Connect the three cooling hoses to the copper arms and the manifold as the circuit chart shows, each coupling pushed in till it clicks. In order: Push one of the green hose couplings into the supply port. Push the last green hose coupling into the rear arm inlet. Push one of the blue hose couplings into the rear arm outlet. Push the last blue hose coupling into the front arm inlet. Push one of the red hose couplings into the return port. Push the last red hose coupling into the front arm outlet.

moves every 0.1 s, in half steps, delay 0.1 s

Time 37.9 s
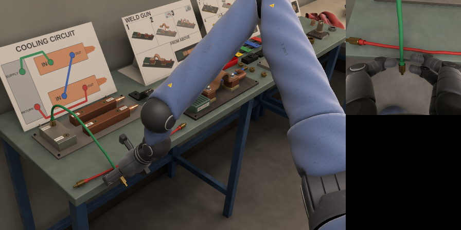C534 R466713481456580540569502572026t500475658i515524660m485524660e564575508

Rt500499501
Rt500504501i500496500m500496500
Rt500505501m500495500
Rt500504501i500495500
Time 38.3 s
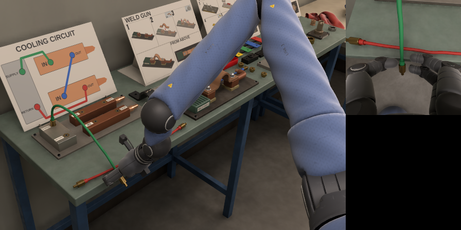C534 R466713481456580540569502572023t500477658i515522660m485523660e564576508

Rt500502500i500495500m500495500
Rt500502500i500495500m500495500
Rt500502501i500495500m500495500
Rt500502501i500495500m500495500
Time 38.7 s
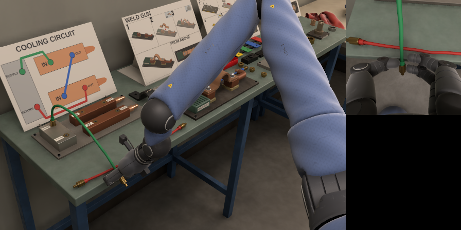C534 R466713481456580540569502572014t500481658i515517660m485517660e564576508

Rt500503501i500495500m500495500
Rt500498501i500495500m500501500
Ri500495500
Ri500495501m500502500
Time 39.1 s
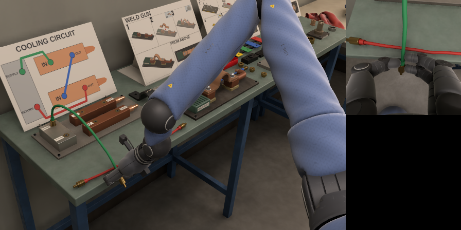C534 R466713481456580540569502572007t500483658i515512660m485514660e564576508

Ri500495500
Rt500498501i500495500
Rt500501501i500499500m500499500
Rt500504500i500498499m500497499
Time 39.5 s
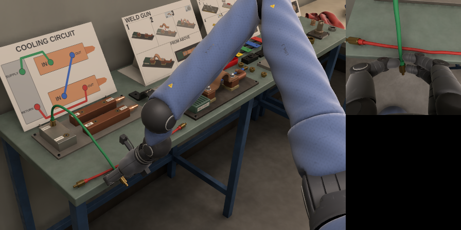C534 R466713481456580540569502572007t500481658i515506660m485516660e564576508

Ri500498498
hold
Rt500504499i500497498m500497499
Ri500496498
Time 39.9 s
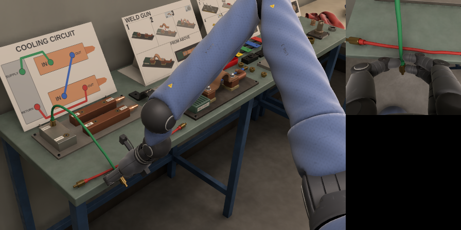C534 R466713481456580540569502572006t500482658i515507660m485515660e564576508

R500496500m500496499
R500492500t500505498i500495497m500496498
R500484500m500495498
R502468498t500506497i500494497
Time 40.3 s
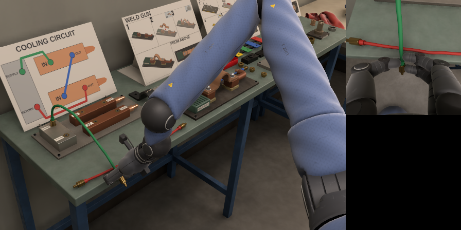C534 R466712481456580540569502572005t500483658i515507660m485514660e564576508

R498452500502500502500t500507497i500493497m500495498
R491434516505498505500
R479422539507496513500t500508496i500492496m500494497e578510512
R468432565510496521500t500509496e580496505
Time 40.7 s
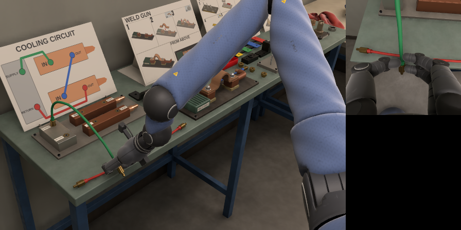C534 R464701484453578542569502573005t500483658i515507661m485513660e570572507

R455450586515494528500i500491495m500493497e561468487
R449458597518492531500t500510495e562486494
R451458599518492531500i500490494m500492496e581540521
R452462601518492531500t500511494m500491496e587580539
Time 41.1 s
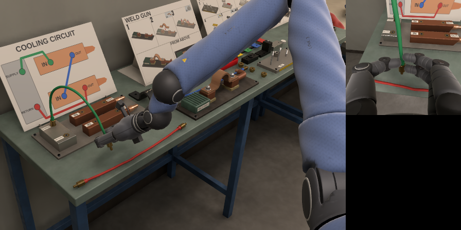C534 R454690503438563546564507576004t500483659i515507661m485513660e584567506

R450468601518492533500e570584536
R446470602518492533500i500489494m500490495
R446474602518492533500t500512493
R446476604518494533500i500488493
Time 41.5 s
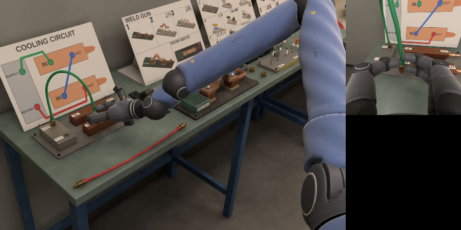C534 R442683526423542549558511581004t500484659i515507661m485513661e598582512

R448480601518494533500t500513493m500489494
R453494584517494527500t500514492
R459508563514496522500i500487493m500488494
R465520541509498515500t500515491i500487492
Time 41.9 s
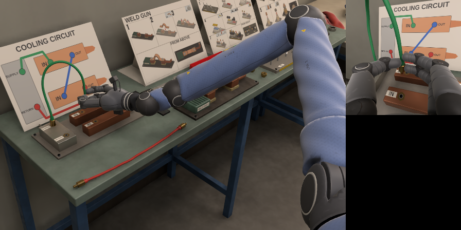C534 R430680546415520549552512585003t500484659i515506661m485513661e599599518

R472526524506498509500m500487493
R483518509t500516491i500486492
R494506501501500504500t500516490i500486491m500486492
Rt500517490i500485491
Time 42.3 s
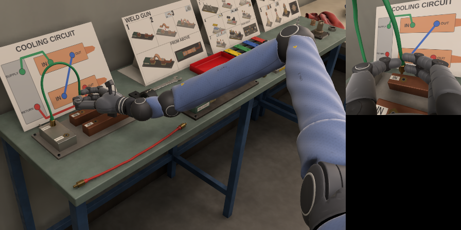C534 R425685551414514548550512586003t500484659i515506661m485513661e597616522

Rt500517489m500485492
Ri500485490
R502496498t500518489i500484490
Rm500484491
hold
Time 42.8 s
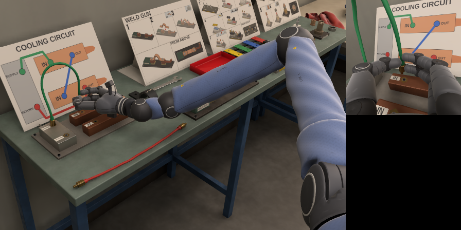C534 R425685551413513548550512586003t500484659i515506661m485513661e597617522

Rt500518488
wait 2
R504502497503500495500
R506508497504498491500
R506512497506498489500
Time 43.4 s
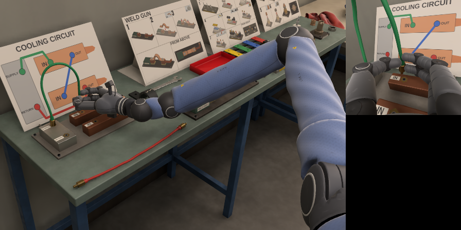C534 R425686551414514548550511586002t500484659i515505661m485513661e597616522

R506514497508498488500
R504514497504500491500
R500508498501500496500
R496504499
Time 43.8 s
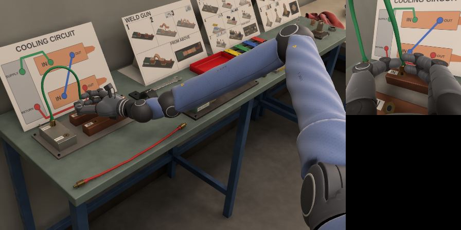C534 R426689551414518548550504587002t500484659i515505661m485513661e596615522

R496504501
R498508500
R500514498
R500510498
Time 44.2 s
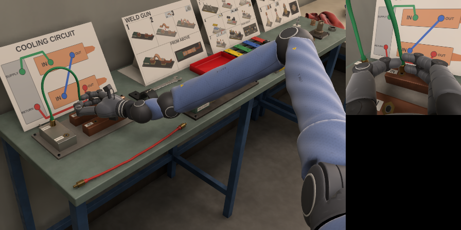C534 R425691551414519548549503587003t500484659i515505662m485513661e596618522

hold
hold
R498492498
R498480498
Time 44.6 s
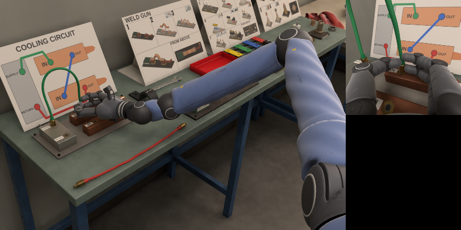C534 R425692551414519548549503587003t500484659i515505662m485514661e596619522

R498470498
R498462498
R499472496
hold
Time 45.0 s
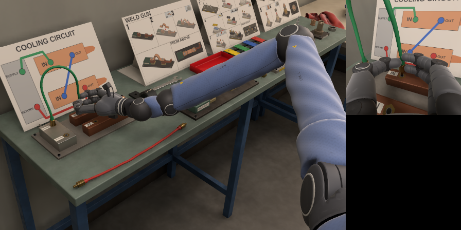C534 R425689551414519548549503587002t500484659i515505661m485513661e596615521

hold
hold
hold
hold
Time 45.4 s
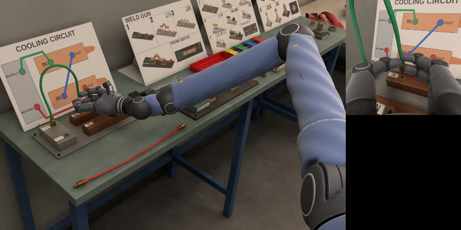C534 R425687551414519548549503587002t500484659i515505661m485513661e596614521

R502494500
R502494500
hold
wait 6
R504502497
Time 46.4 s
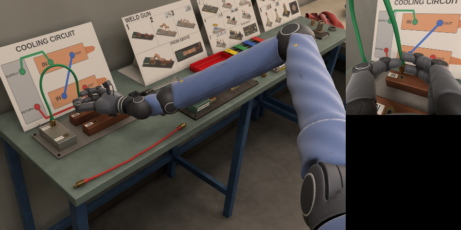C534 R425687551414519548549503587002t500484660i515505661m485513661e597614521

R504508497500500498500
R504510497498500498500
R504508497498500498500
R502508498
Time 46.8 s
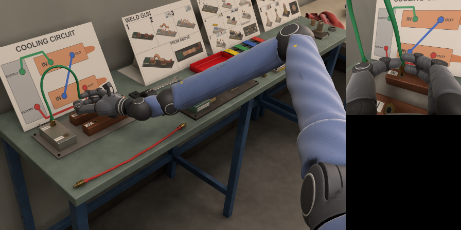C534 R425689551414520548549504587002t500484660i515505661m485513661e596615521

R498506500
R496504501
R496506501
R498510500
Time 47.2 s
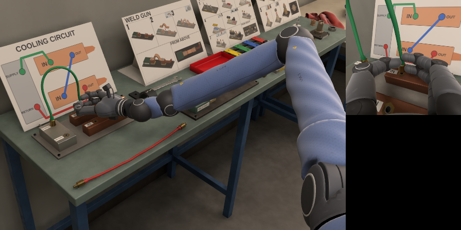C534 R425691551414520548549504587003t500484660i515505662m485513661e596617522

R500514498
hold
hold
hold
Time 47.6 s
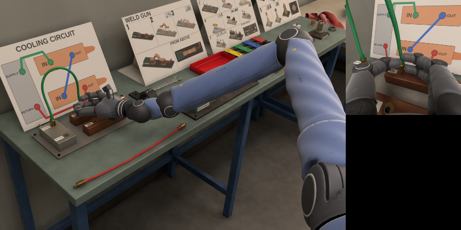C534 R425692551414520548549504587002t500484659i515505662m485513661e596618522

R502496498
R502482498
R503470495
R503460495
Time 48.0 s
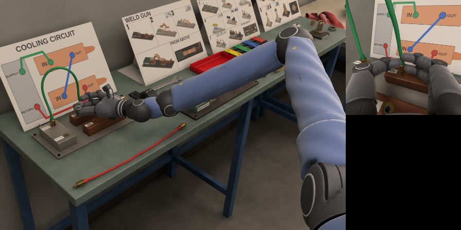C534 R425691551415521547549504587002t500484659i515505661m485513661e596617522

R503470495
hold
hold
hold
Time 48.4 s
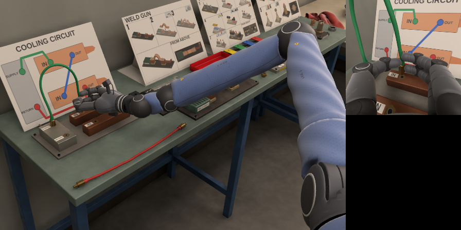C534 R425687551414520548549504587002t500484659i515505662m485513661e597613521

hold
hold
hold
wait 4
R504500497503500506500
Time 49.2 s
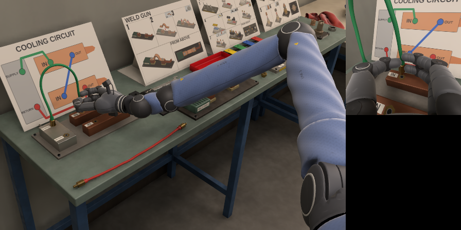C534 R425687551414520548549504587002t500484659i515505662m485513661e597613521

R506506497506502511500
R506508497506502511500e485524505
R504506497506500509500e476504502
R503502495506500509500e472500501
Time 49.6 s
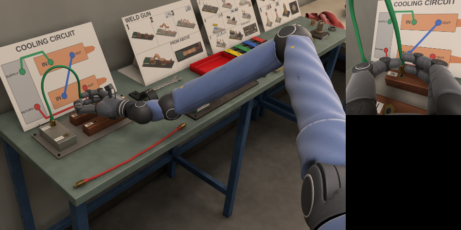C534 R425688551414513549550504587002t500484659i515505662m485513661e595616522

R503504495e480508502
R500504498e488514502
R496504501e493520503
R498506500e494518503
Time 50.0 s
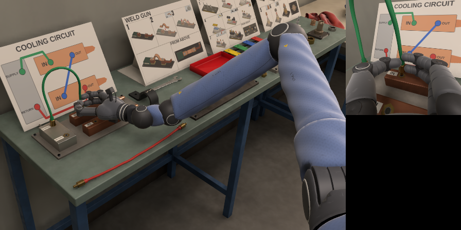C534 R425690551413510549549504587002t500484659i515505662m485513661e591614522

R500508500e496520503
R500514500e494522503
R500510498e496522503
R500504498e498518502
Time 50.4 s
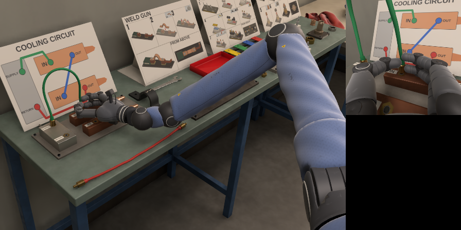C534 R425692551413510549549504587002t500484659i515505662m485513661e589614522

Re500520502
hold
hold
R500506500e503520504
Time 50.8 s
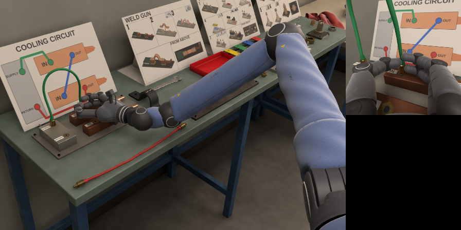C534 R425692551413510549549504587002t500484659i515505662m485513661e588614522

R500510498e496522503
R500514500502500500500e490518502
R502518500504500499500e484510501
R502522500507500495500e465488496
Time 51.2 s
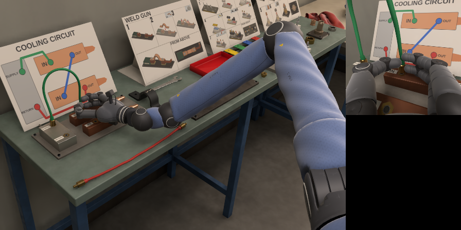C534 R425692551413509549549504587002t500484659i515505662m485513661e586613522

R502526500513500492500e444468492
R500526500511500492500e448476492
Re477500498
hold
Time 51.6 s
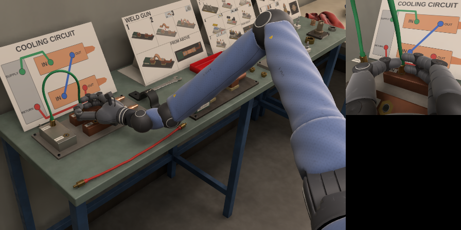C534 R425692551413508549549496587002t500484659i515505662m485513660e577604519

R505524503502502498500
hold
hold
R502524502496500501500e488510502
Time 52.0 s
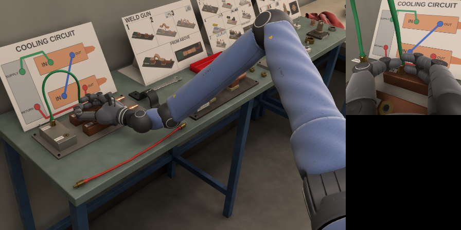C534 R425692551414508550549496587002t500484659i515505662m485513661e576604519

R504524501489500504500e479498498
R506524501489500504500e477492496
R506520499e477492496
Re479498498
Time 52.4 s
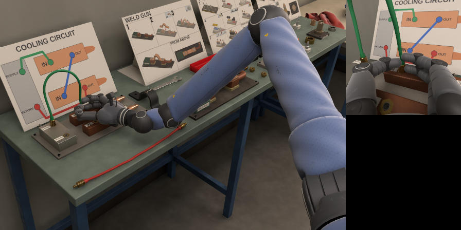C534 R425693551413508549549503587002t500484659i515505661m485513661e573601518

hold
R504516499505500495500e477498496
R502516502512500490500e448476485
R500516500512500490500e446476484
